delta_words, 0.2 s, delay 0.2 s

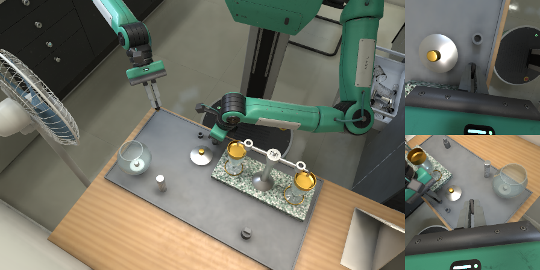R -145 720 578, 28 70 -65, -92 -1 -40, 7. L 46 881 552, -20 97 11, 47 0 88, 7. Base. Camera 925, 0 84 54, 100 0 0

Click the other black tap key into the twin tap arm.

R right 0 close 7 L right 10 up 30 away 6 ccw 4 close 7 B500500500
